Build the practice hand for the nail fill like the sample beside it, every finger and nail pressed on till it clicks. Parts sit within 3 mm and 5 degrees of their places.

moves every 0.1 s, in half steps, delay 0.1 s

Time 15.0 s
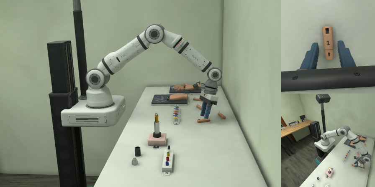C514 R580638652476597494474500597035e522524669

R491514497
R493510498
hold
hold
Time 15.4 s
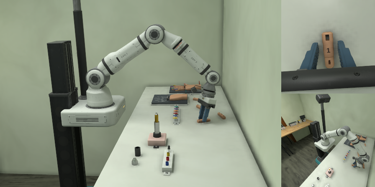C514 R578641651476597494474500597035e522524669

hold
R500498500500502500465
hold
hold
hold
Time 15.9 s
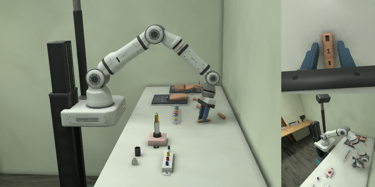C514 R578640651476597494475500597025e522524668

hold
hold
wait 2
R500492500
R500482500
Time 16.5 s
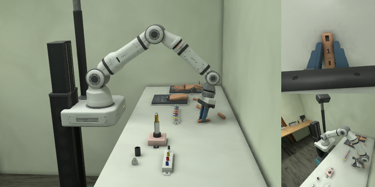C514 R578640651476597494475500597020e522524668

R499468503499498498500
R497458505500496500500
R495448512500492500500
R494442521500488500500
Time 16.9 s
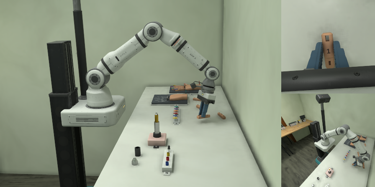C514 R578632652476597493472500596020e519519670

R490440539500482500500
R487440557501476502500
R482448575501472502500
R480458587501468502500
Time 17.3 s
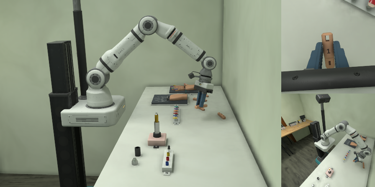C514 R576620663477597490457500590009e512511677

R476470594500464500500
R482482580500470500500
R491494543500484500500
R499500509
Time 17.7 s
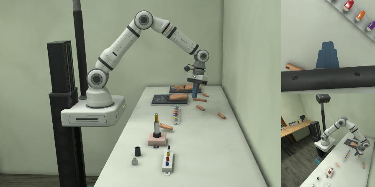C514 R572616678480597485440500580000e507506685

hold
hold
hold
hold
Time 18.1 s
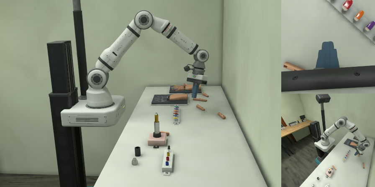C514 R572616678480597485440500580000e507506685

R493502492500500500540
R486504482498498501540
R477506469497496503540
R473506463497494505540
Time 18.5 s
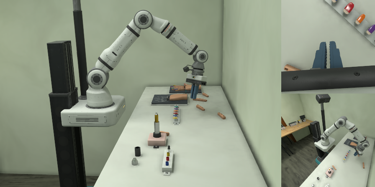C514 R570617675479597484439500579015e506505684

R466510454496492506540
R461512445494488506540
R455514439490486509540
R450514430487482513540
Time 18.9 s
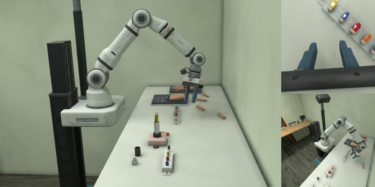C514 R562619664476595478433500574051e505504680

R444516424485478513536
R439516417483476514500
R439518415482476514500
R439520415480474515500
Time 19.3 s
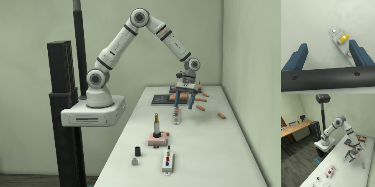C514 R550623647472589464422500562086e503503676

R439520415478474516500
R439518415479474513500
R442520418480476511500
R443518422482478510500
